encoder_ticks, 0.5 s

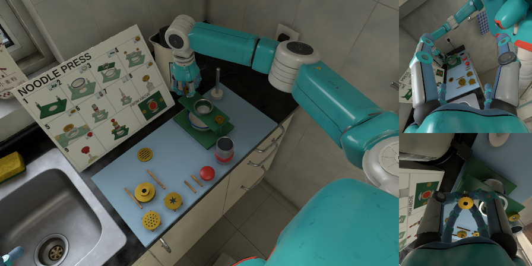R joints 65 49 -53 58 76 -91 -138, 582 -378 128, -1 -1 -100, -92 38 0, 20, tips 0 -17 123, 18 0 123, 0 16 122, -16 0 122. L joints 28 42 0 109 -51 85 -120, 365 188 342, -22 -97 -14, -93 16 34, 126, tips 0 73 123, 73 0 123, 0 -73 123, -73 0 123. Torso joints 494. Base. Camera 158 40 771, 37 -41 -83, -76 -65 -1
2790,2600,1440,2710,2908,1010,477,20,0,-17,123,18,0,123,0,16,122,-16,0,122,2366,2525,2047,3292,1464,3012,684,126,0,73,123,73,0,123,0,-73,123,-73,0,123,494,0,0,2048

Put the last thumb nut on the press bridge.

2780,2593,1438,2703,2903,1022,474,5,0,-2,115,-5,2,110,-1,-5,110,4,2,110,2367,2525,2046,3291,1464,3012,684,126,0,73,123,73,0,123,0,-73,123,-73,0,123,494,0,0,2048
